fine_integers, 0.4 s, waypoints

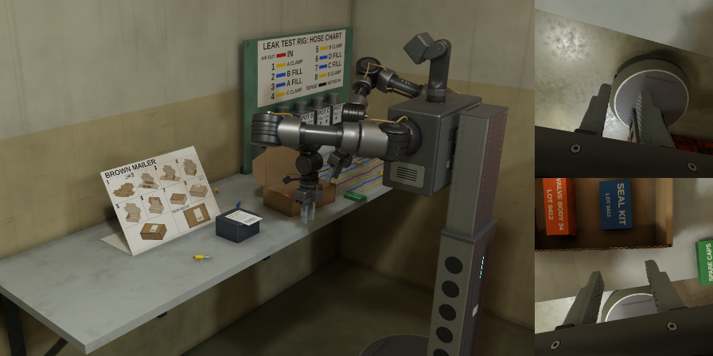R 457 -32 933, 36 0 -93, 1 -100 0, 48. L 364 264 881, 0 0 -100, 0 -100 0, 30. Base. Camera -714 1821 1721, 59 -73 -34, -77 -63 1
45721,-3152,93301,30887,217,5709,4812,36368,26372,88129,-31415,-2,45,3042,0,0,0

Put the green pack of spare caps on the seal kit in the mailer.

43092,-17733,91683,31091,-873,3940,7912,36427,26394,88085,-31413,-2,63,3043,23,0,1
